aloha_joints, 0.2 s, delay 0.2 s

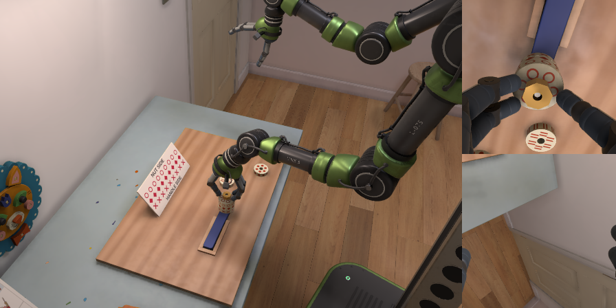R joints -5 38 72 0 -108 0, 768 -155 366, 65 6 -76, 75 8 65, 126, tips 0 -75 146, 12 74 147, -12 74 147. L joints 1 5 78 -23 -48 -144, 550 260 101, 0 0 -100, 89 46 0, 32, tips 0 25 146, 12 -25 147, -12 -24 146. Torso joints 836. Base. Camera 57 984 1083, 41 -61 -68, -81 -58 3
[0.016, 0.083, 1.358, -0.394, -0.830, -2.506, 0.26, 0.000, 0.025, 0.146, 0.012, -0.025, 0.147, -0.012, -0.024, 0.146, -0.095, 0.659, 1.251, -0.001, -1.892, -0.004, 1.00, 0.000, -0.075, 0.146, 0.012, 0.074, 0.147, -0.012, 0.074, 0.147, 0.836, 0.000, 0.000, 0.000]

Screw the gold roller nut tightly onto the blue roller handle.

[0.015, 0.058, 1.558, -0.346, -0.993, -2.584, 0.57, 0.000, 0.046, 0.146, 0.012, -0.044, 0.147, -0.012, -0.044, 0.147, -0.095, 0.658, 1.251, -0.001, -1.892, -0.004, 1.00, 0.000, -0.075, 0.146, 0.012, 0.074, 0.147, -0.012, 0.074, 0.147, 0.836, 0.000, 0.000, 0.000]
